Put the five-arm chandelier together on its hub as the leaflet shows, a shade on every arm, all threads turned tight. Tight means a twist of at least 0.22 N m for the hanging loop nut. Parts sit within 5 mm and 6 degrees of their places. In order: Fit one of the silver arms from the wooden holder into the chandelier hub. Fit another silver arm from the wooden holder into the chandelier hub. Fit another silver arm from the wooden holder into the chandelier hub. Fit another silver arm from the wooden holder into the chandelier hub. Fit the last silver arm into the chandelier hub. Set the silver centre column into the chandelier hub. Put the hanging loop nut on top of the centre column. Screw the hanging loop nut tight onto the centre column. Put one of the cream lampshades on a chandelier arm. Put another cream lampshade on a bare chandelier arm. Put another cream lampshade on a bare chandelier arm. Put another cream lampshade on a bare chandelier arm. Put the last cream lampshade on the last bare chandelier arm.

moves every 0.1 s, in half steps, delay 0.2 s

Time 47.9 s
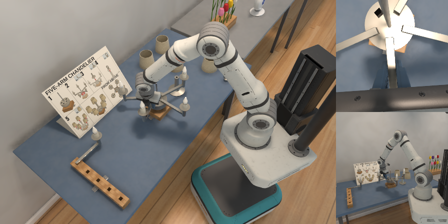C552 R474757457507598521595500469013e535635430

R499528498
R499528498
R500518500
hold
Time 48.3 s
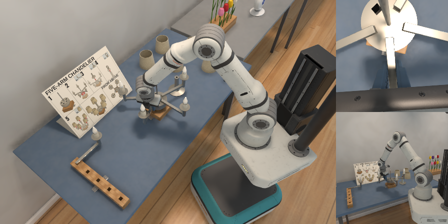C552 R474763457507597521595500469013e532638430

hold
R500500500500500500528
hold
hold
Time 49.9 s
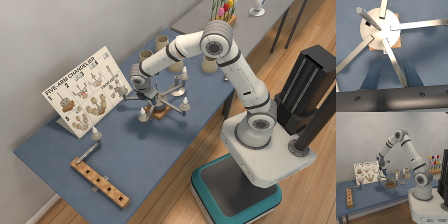C552 R473744456515597517576500435041e538633429

R464450470500562500500
R457460466499564498500
R449472459499564498500
R441482453502562499500
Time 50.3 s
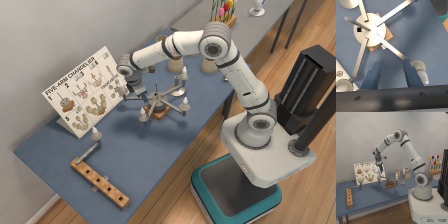C552 R467732450521597509537501407041e537634428

R434492448502562499500
R428500443500562500500
R422508440498562501500
R418514438499564498500
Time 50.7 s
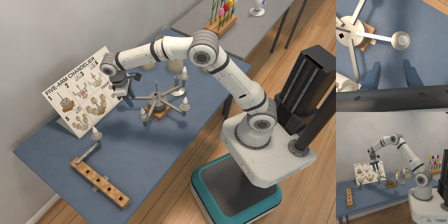C552 R453728439524597498490501401041e528641427

R417516437499564498500
R414516437498562501500
R414514437498562501500
R414516437500564500500
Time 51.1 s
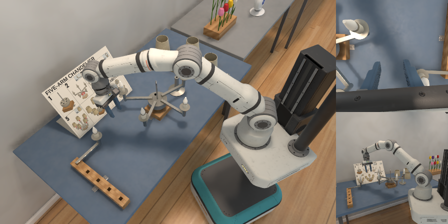C552 R435731425522597487445501416041e515654424

R417522440500564500500
R421524444498562501500
R427530449498564501500
R431538454498564501500
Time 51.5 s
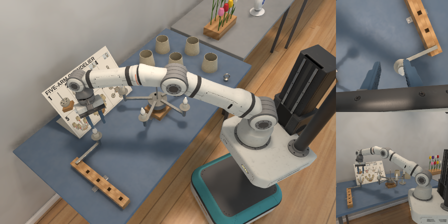C552 R417735411514597478413501451041e504671421

R438546458500564503500
R444552466500564503500
R455560472498562501500
R462570477498562501500
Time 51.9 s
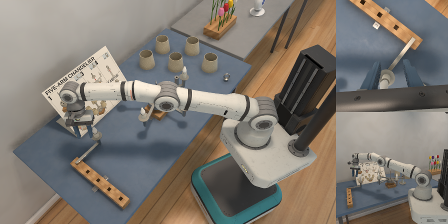C552 R404744401501597474400500497041e496690417

R471576485500562503500
R479578491500560503500
R487568498498546501500
R494554500498530501500
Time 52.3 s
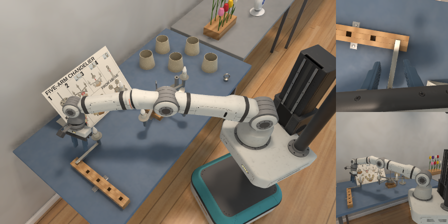C552 R396759396489596475409500542041e495694414

R498528501501516502500
hold
hold
R501500502
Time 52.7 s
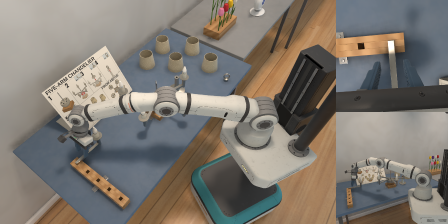C552 R395769396483596478420500560041e496693413

R501504502
R501524502
R501544502
R501552502497498500500
R503546503
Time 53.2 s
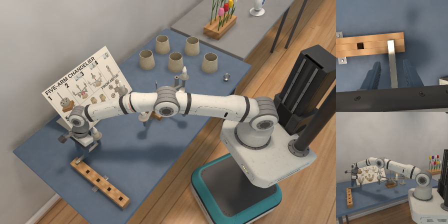C552 R395771396483596478420500559041e495694413

R501526504
R500508500
hold
R500500500500500500460
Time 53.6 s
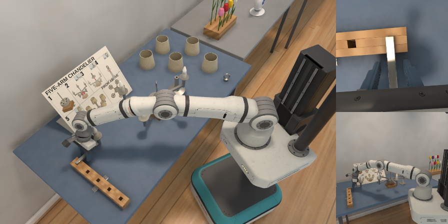C552 R395780397484596477419500559041e494699414

R501500502500500500460
R501498502500500500460
R500498500500500500463
hold
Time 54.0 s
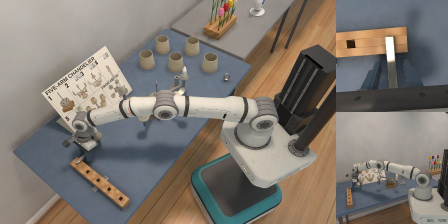C552 R395781397484596477419500559036e494699414

hold
hold
hold
R500496500
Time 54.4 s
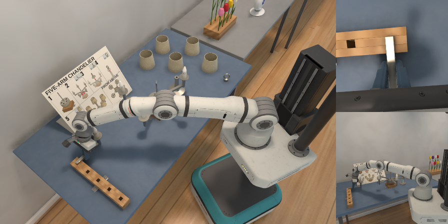C552 R395780397484596477419500559013e494699414

R500478500
R504458502
R520448511501496502500
R541448526500492500500
R568446542500488497500
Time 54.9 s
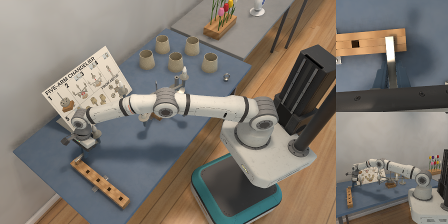C552 R395775397483596477419500559014e495696414

R581450552502484499500
R588456556502482499500
R589456558502484499500
R588454556502484499500
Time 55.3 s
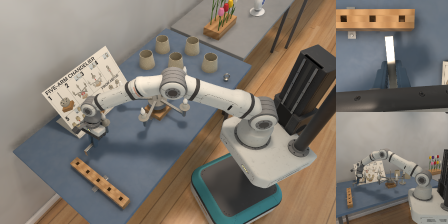C552 R410765406485596476413499550013e502673418

R589454555500482497500
R589456555500482497500
R588456556502482499500
R585454562502482499500
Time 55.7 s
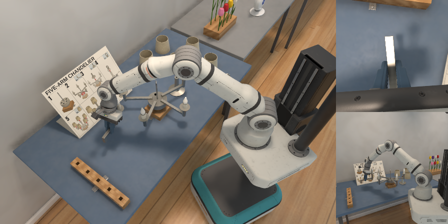C552 R429755419489596474408500539013e514654424

R581454567502482499500
R572454575502482499500
R562454581502482499500
R551454588503484497500
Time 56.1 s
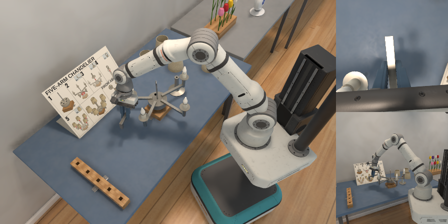C552 R447745433492596474404499526013e528641430

R544456594503484497500
R539456598502482499500
R538456599500482500500
R538456597502484499500
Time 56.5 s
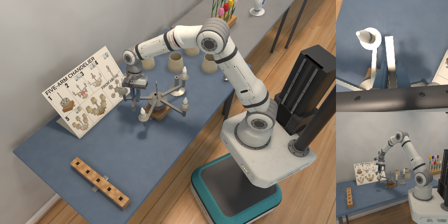C552 R458736452496596474401500514013e536636437

R540456595502484499500
R538456597502482499500
R538462597502482499500
R537490592503480500500
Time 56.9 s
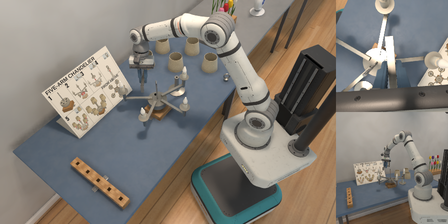C552 R466726474499596474400500501013e541635445

R533524582503476500500
R523566554502478499500
R508596525502480499500
R501608504503482500500
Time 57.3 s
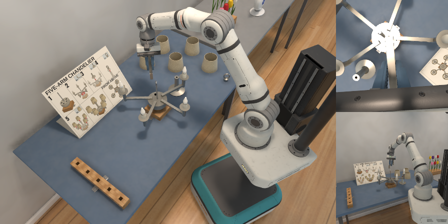C552 R474727493504597475401500484013e542639454

R502604499501484502500
R502584499501488502500
R500562500501492502500
R500532500
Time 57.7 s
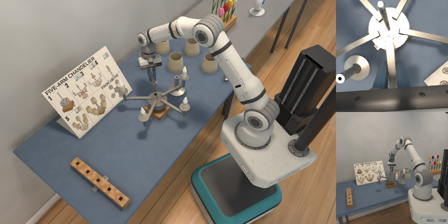C552 R474750494507597476404500472013e536647459

R500508500
hold
hold
R500500500504500502500
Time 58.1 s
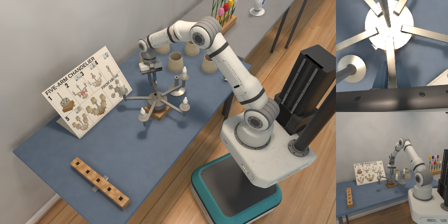C552 R474756494507597476405500469013e533650461

R500500500507500502500
R500500500510502502500
R498502501508502501500
R498510501
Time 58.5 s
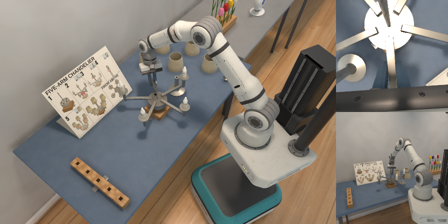C552 R474756494506598479405500470013e534649460

R500518500501500502500
R500522500501500502500
R502524499
R500528500
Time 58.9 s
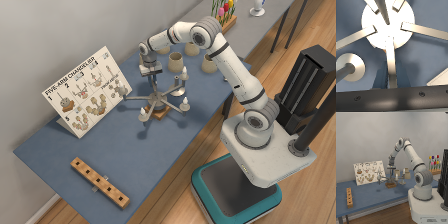C552 R474759494505598482405500470013e533649460

R500528500
R500518500
hold
hold
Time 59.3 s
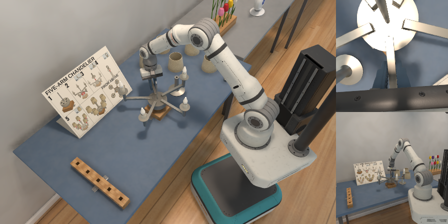C552 R474765494505598482405500470013e532651461

R500500500500500500528
hold
hold
hold
hold
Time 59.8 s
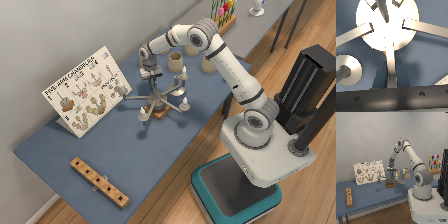C552 R474765494505598482405500470018e531652461

hold
R500496500500500500513
R500476500
R501454502
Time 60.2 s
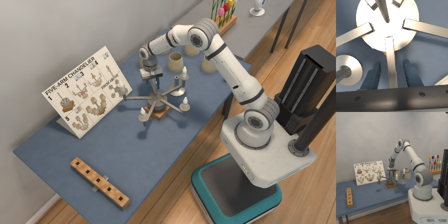C552 R474765494505598482405500470041e531652461

R512432508496504498500
R526424518489506496500
R547438533480510496500
R566460546474516494500
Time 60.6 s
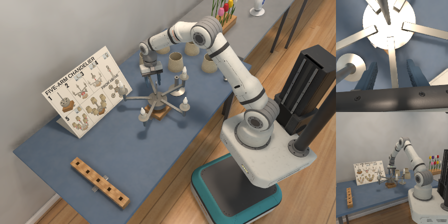C552 R475756495506598481404500471054e535648460

R574482552468518493500
R575496554468518493500
R572506554469518495500
R571514552470518496500
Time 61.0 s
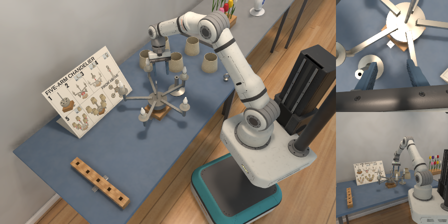C552 R488746504507593463402500481054e542648468

R559540544475516498500
R543566532480512498500
R525568513489506499500
R508552501
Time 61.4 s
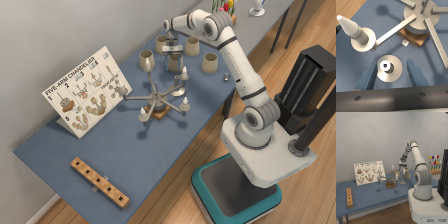C552 R502750516503582443400500495054e548657483

R502528496500500500500
hold
hold
hold
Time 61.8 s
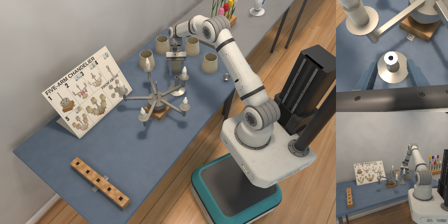C552 R506762517501579438400500497054e548665488

hold
R501518486
R503534473
R502538469
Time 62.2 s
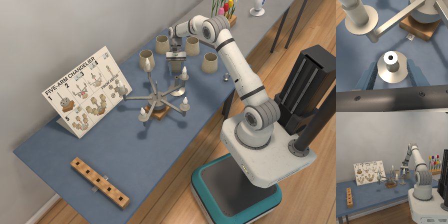C552 R506762517501579439400500497054e548665488

R502532475499498498460
R500518484499498498460
R500506494500500500460
R500500500501500502460
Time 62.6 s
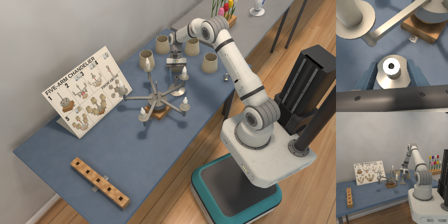C552 R506769511502579438400500497054e546665488

R500500500500500500460
hold
hold
R500500500
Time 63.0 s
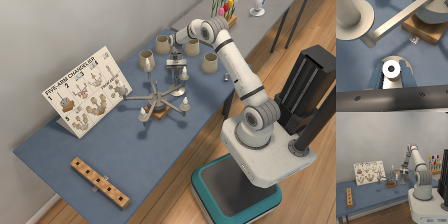C552 R506770511502579438400500497025e546665487

R497498500
R489488496
R476472494500504500500
R458454494500516500500
R444438493500528500500
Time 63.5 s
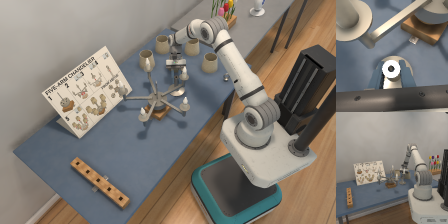C552 R505769510502579438400500497025e545665487

R458418494500540500500
R479402497501548502500
R493394504501552502500
R493394504500554500500
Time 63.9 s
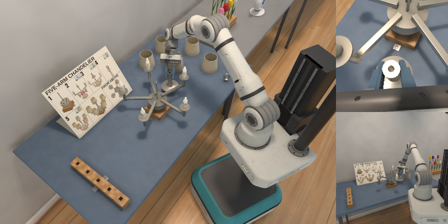C552 R495756509491579439401501516025e547658482

R493398495498556501500
R496402483498558501500
R500412466500558500500
R500426448500558500500
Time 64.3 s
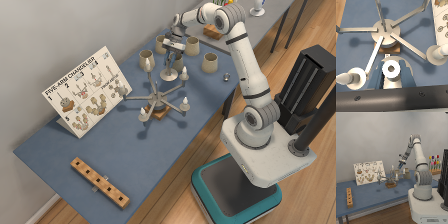C552 R494734509466579448416500554025e558641472

R503440429500556500500
R506452418499554498500
R508460414499552498500
R509464418500548500500
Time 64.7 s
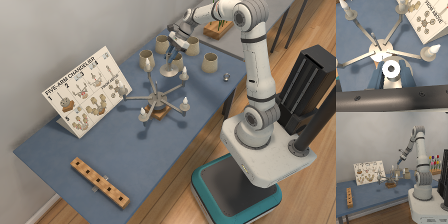C552 R494717498447579468448500585025e570625450

R508470433500538500500
R506478452500528500500
R502490477500514500500
hold
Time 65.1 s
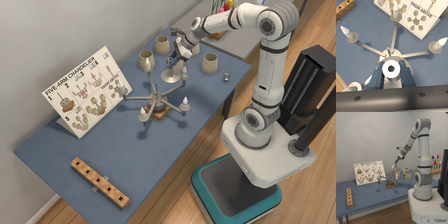C552 R496709480439579488481500598025e583616427

hold
R501498502500500500500
hold
R486500499
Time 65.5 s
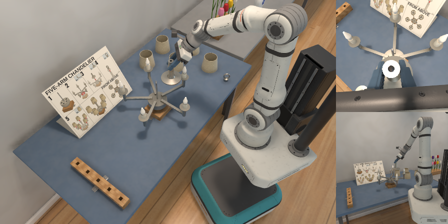C552 R496708478439579492487500599025e586616423

R458502497
R435502492
R427502492
R435504492500500500500
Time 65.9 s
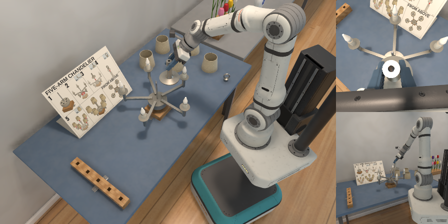C552 R492708477439579492488500599025e584616424

R454512495
R475518498
R490524501
R498534501
